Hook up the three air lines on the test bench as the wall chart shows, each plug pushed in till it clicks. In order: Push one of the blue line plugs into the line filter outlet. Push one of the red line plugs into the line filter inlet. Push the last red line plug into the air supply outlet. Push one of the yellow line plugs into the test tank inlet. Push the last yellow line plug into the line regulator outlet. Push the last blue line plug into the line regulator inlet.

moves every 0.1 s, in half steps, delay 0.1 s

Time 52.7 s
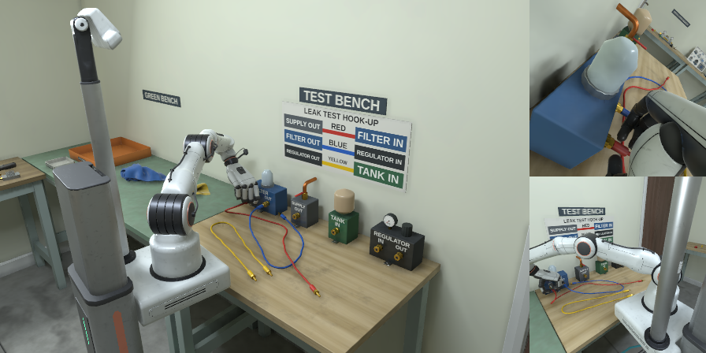C521 R476711697498600498564500423013t524542654i524591656m509561605r486557594l469555584e439619622

hold
hold
R498472494
R500446488500502500500
R509430464500510500500
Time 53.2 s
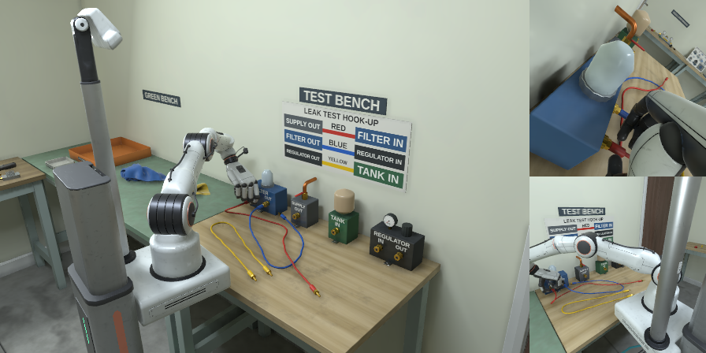C521 R476705696498600498564500423013t524542654i524591656m509561605r486557594l469555584e439615620

R519438436500522500500
R528456415500530500500
R532482403498534500500
R536498399498538500500
R536502399498538500500
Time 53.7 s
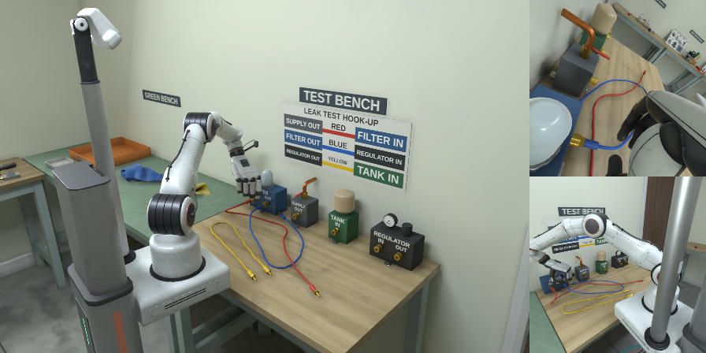C521 R483697675498600500541501409013t524542654i524591656m509561605r486557594l469555584e445594609

R538504399496538500500
R536504399496538500500
R536504399498538500500
R538502399498536500500
R538504399498536502500
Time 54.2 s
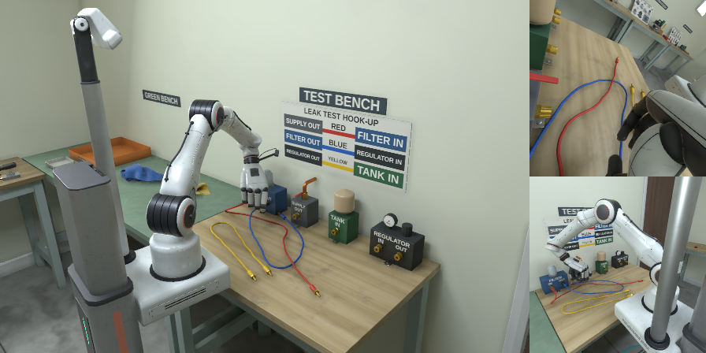C521 R493698648499600501507501400013t524542654i524591656m509561605r486557594l469555584e453582598

R538504399498536502500
R538504399496538500500
R538504399496538500500
R536504401498536500500
R538504399498536500500
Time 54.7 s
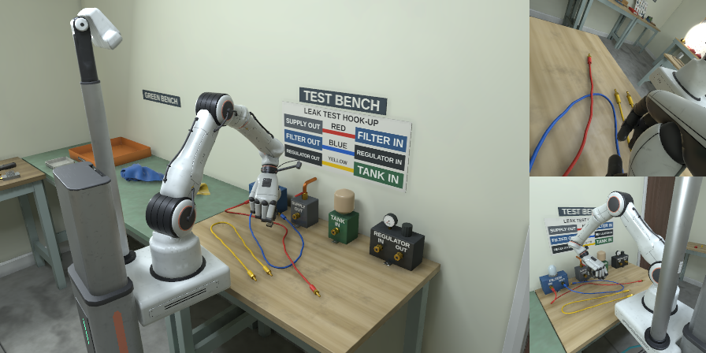C521 R504700621499600501472500404013t524542654i524591656m509561605r486557594l469555584e462576585

R538502399498536500500
R538502399498536500500
R538502399498536500500
R538504399498536500500
R538504401498536500500
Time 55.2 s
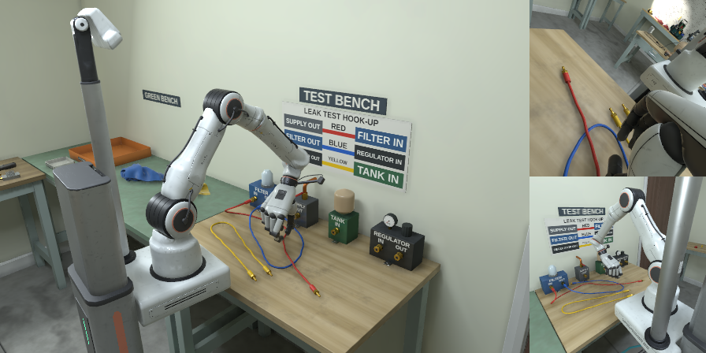C521 R514701595499600501441500419013t524542654i524591656m509561605r486557594l469555584e470572572

R536504401498536498500
R536504401498536498500
R536506401498536500500
R538512401498536500500
R536516405498534500500
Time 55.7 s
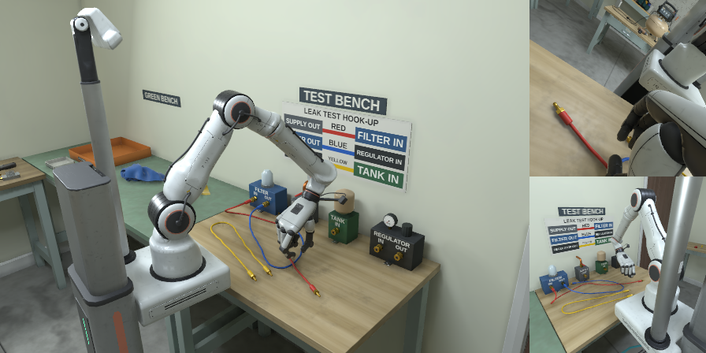C521 R525703568499600501417500444013t524542654i524591656m509561605r486557594l469555584e479572559

R530520415498530498500
R526522431498524498500
R517520450498516500500
R513514464498510500500
R506506482
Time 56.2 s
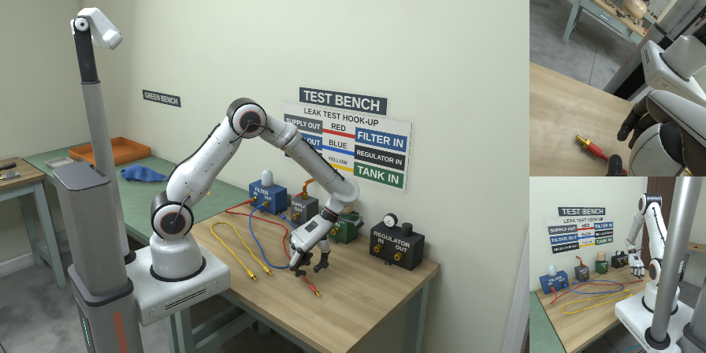C521 R531709551499600501407499462013t524542654i524591656m509561605r486557594l469555584e487576550

R500502494498500498500
hold
R498498502
hold
hold
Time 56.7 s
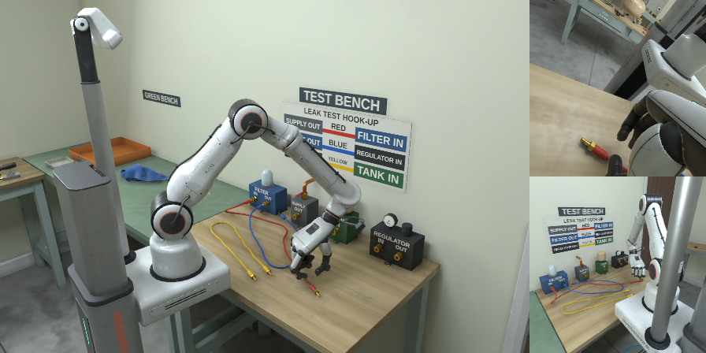C521 R532709550499600500407499462013t524542654i524591656m509561605r486557594l469555584e487576550

R498498500
hold
hold
hold
hold
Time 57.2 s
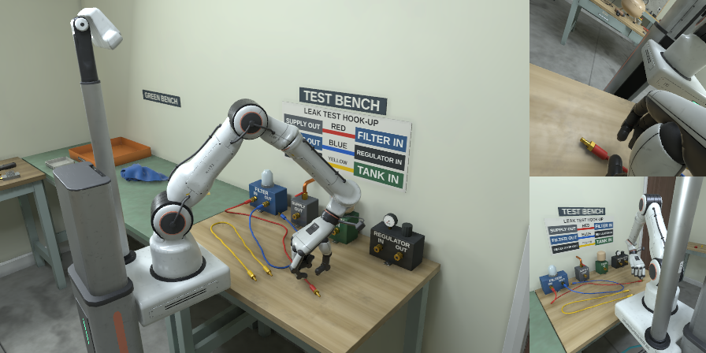C521 R532709550499600500407499462013t524542654i524591656m509561605r486557594l469555584e487576550

hold
hold
hold
hold
hold
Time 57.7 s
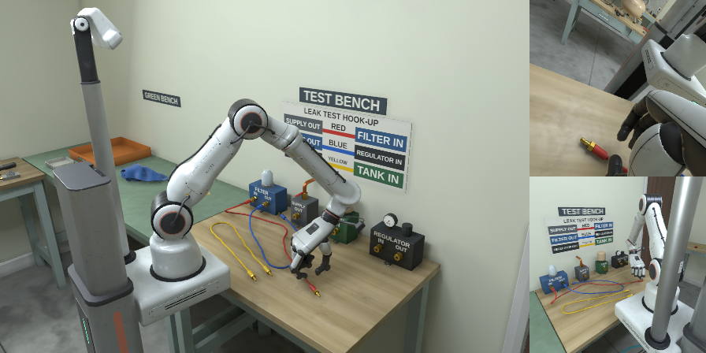C521 R532709550499600500407499462013t524542654i524591656m509561605r486557594l469555584e487576550

hold
hold
hold
hold
hold
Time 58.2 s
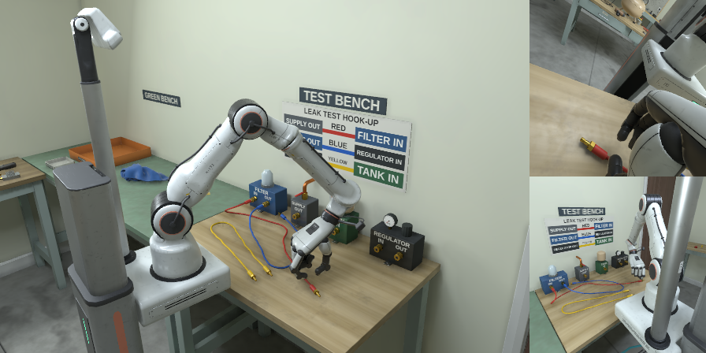C521 R532709550499600500407499462013t524542654i524591656m509561605r486557594l469555584e487576550

hold
hold
hold
hold
hold
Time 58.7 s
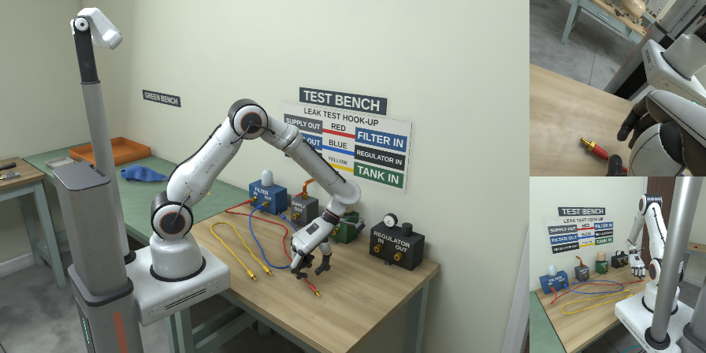C521 R532709550499600500407499462013t524542654i524591656m509561605r486557594l469555584e487576550

hold
hold
hold
hold
hold
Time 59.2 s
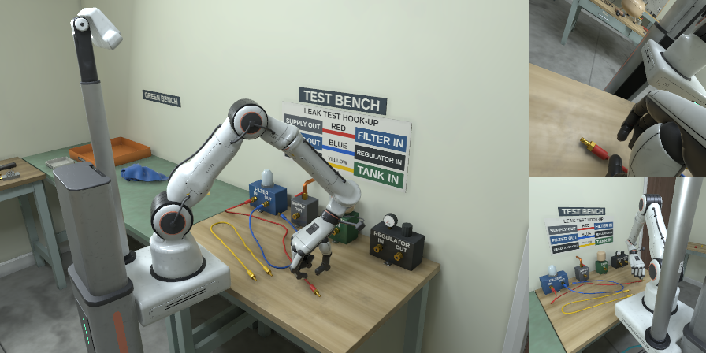C521 R532709550499600500407499462013t524542654i524591656m509561605r486557594l469555584e487576550

hold
hold
hold
R500514494
R504528486500502500500
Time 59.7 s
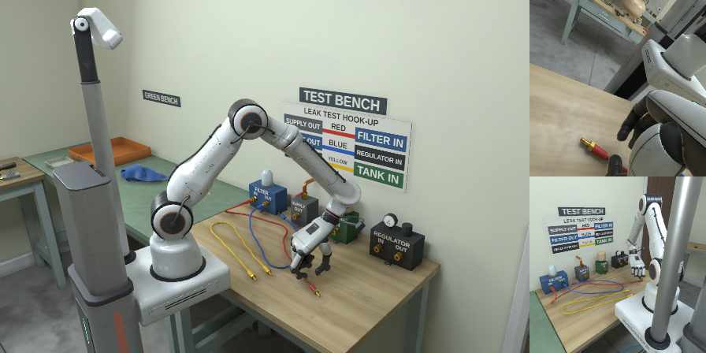C521 R532709550499600500407500462013t524542654i524591656m509561605r486557594l469555584e487576550

R504538484
R504540486500502498500
R502536492500502498500
R500526496
R498518498
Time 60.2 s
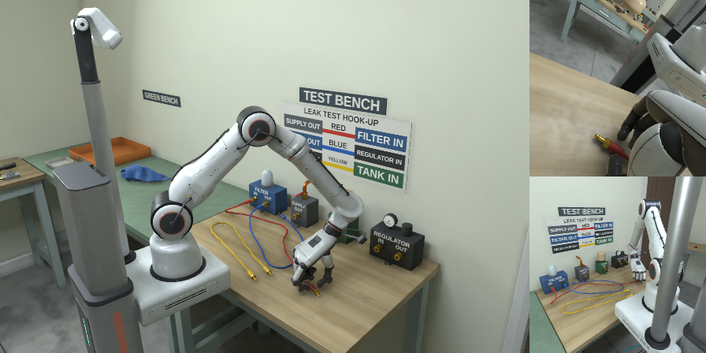C521 R533720547499600500407499464013t524542654i524591656m509561605r486557594l469555584e493582550

R498510500
R498506500
hold
Ri500501502
R500504500t501500501
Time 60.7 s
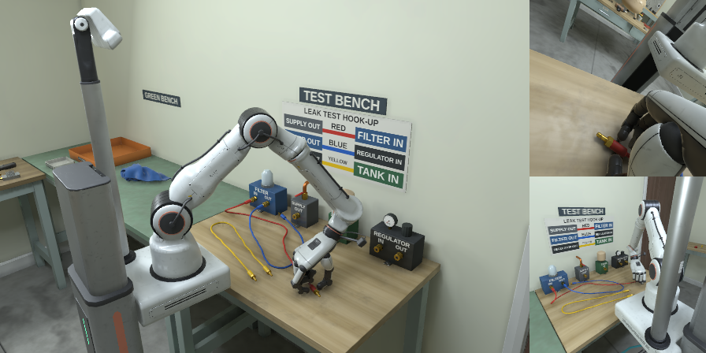C521 R533721547500600500407499464013t524542654i525591655m509561605r486557594l469555584e494583550

hold
Ri499501503
Rt500501500
Rt500505500i500496501
hold
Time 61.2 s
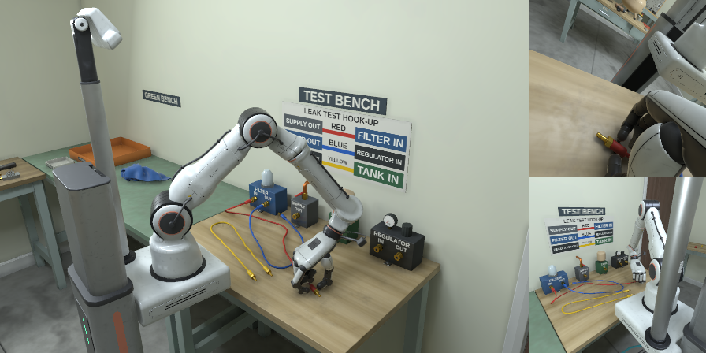C521 R533721547499600499407499464011t524544655i525590656m509561605r486557594l469555584e494583550

Ri500496501
Rt500502500i500496501
hold
Rt500502500i500496501
Rt500503500i500497501
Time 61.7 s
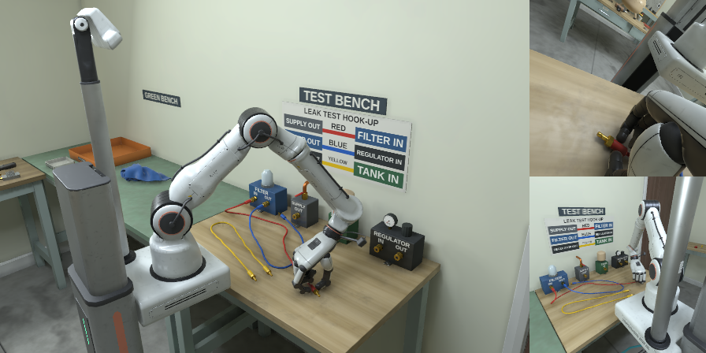C521 R533721547500600500407500464004t524548654i525585655m509561605r486557594l469555584e494583550

Ri500497501
Rt500499500i500501501
Rt501505497i501495498m500500498r500500498l501501498
Rt502511495i502490495m500499495r500500496l501501496
Rt502514494i503487494r500500496
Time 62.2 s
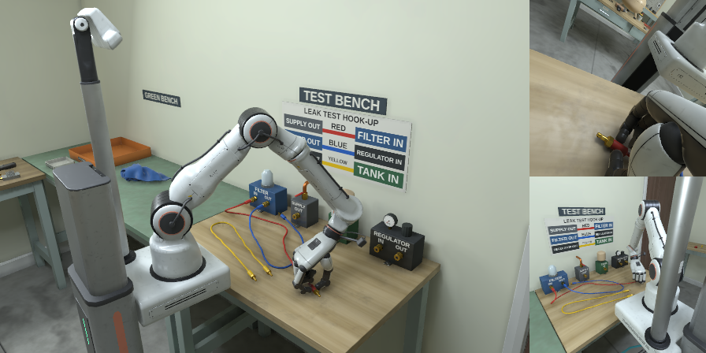C521 R533722547500600500407500464000t525551653i526582654m509561603r486557591l470556582e494583550

Ri502488495m500500495r500500496l501501496
Rt501514495i501487495m500500495r500500496l501501497
Rm500500496r500501496l501501497
Rt502514494m500500496r500501496l500501497
Ri502487494m500500496r500501496l500501497
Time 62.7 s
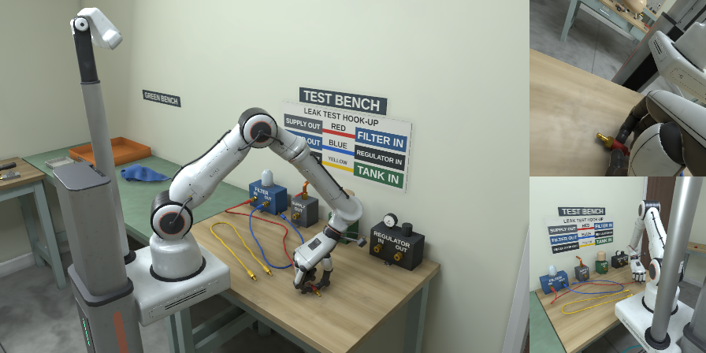C521 R533721547500600500407500464000t524551654i526581655m509561596r486558586l470558577e494583550

R498486500500498500500
R498460500500494500500m500501497r499501496l500501497
R498438504500484500500
R494430510500472500500m500502498r499502498
R489434524500464500500
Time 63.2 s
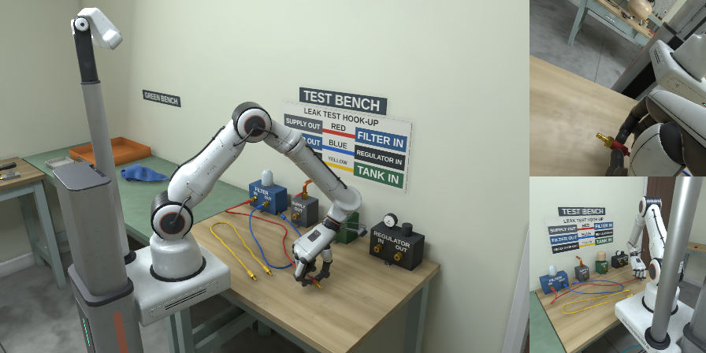C521 R533710548500600500412500453000t524551654i526581655m509562591r486559580l469559573e487576551

R487442540500464500500m500502498r500502499
R483460554500464502500
R481476562498464502500
R478490568498464500500
R478498570500464500500
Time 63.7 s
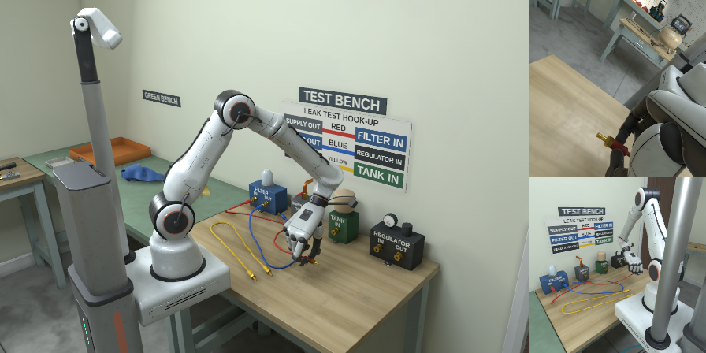C521 R529701563500600500433500426000t524551654i526581655m509564589r486561580l469559572e476570558

R478504570500462502500
R478504570502464502500
R478504570502464500500
R478502568502464500500
R478504570502464500500
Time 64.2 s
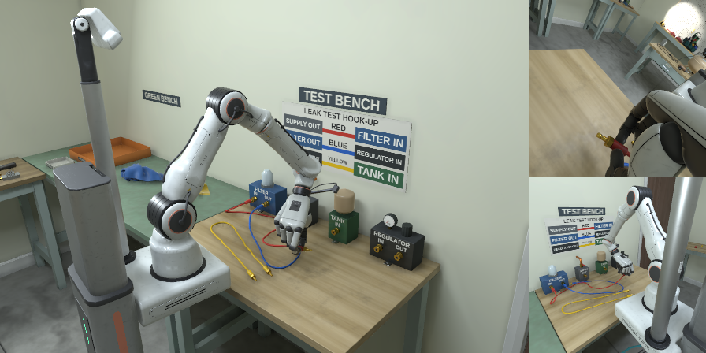C521 R523702582499600500463499407000t524551654i526581655m509564589r486561580l469559572e470570568

R480504570502464500500
R480504568502464500500
R480502568502464502500
R478502568502464502500
R480504568502464500500
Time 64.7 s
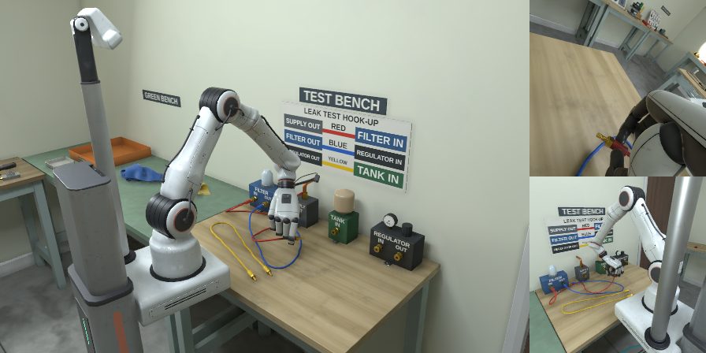C521 R518704601498600499496499400000t524551654i526581655m509564589r486561580l469559572e464571577

R480504568502464500500
R480504566502464500500
R478504568502464500500
R480502566502464500500
R482504568502464500500
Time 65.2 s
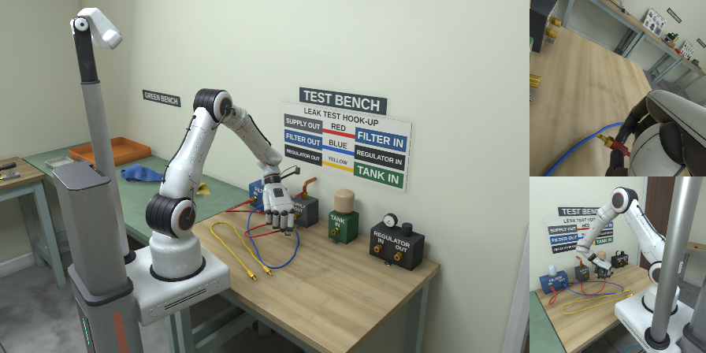C521 R513705620498600499530499405000t524551654i526581655m509564589r486561580l469559572e458573585

R484506568502464500500
R490508566502464500500
R498510566502464500500
R507514558500468500500
R517514548502472500500
